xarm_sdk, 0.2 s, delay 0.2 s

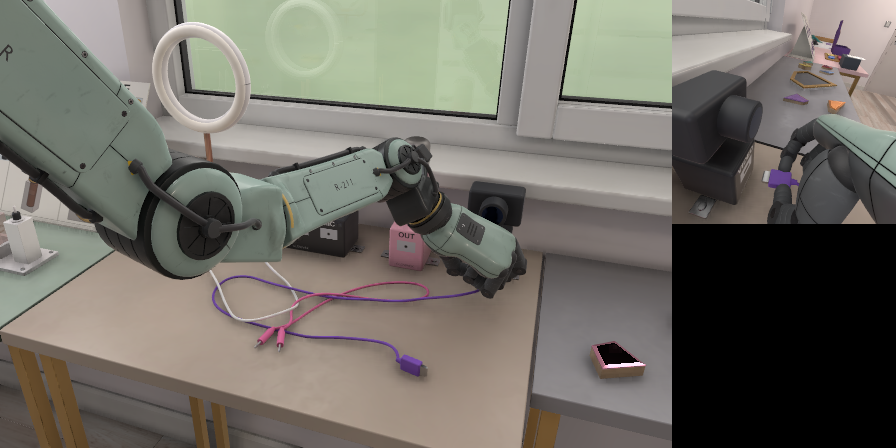R 676 386 36, 23 35 -91, 81 -59 -2, 5, tips 22 39 128, 30 71 131, 8 54 75, -14 52 67. Base. Camera 313 -322 514, 17 88 -44, 98 -19 -1
arm.set_servo_cartesian([675.6, 386.5, 36.0, -178.4, -24.5, 53.1])
arm.set_gripper_position(36)
arm.move_thumb(22.2, 38.7, 128.4)
arm.move_index(29.5, 71.2, 131.0)
arm.move_middle(8.3, 54.2, 75.0)
arm.move_ring(-13.6, 51.8, 67.1)
base.move(0.0, 0.0, 0.0)

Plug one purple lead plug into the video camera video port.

arm.set_servo_cartesian([684.0, 397.8, 34.4, -178.8, -25.0, 54.0])
arm.set_gripper_position(0)
arm.move_thumb(24.7, 57.6, 119.1)
arm.move_index(27.2, 52.7, 119.8)
arm.move_middle(8.3, 54.3, 74.6)
arm.move_ring(-14.3, 52.2, 66.8)
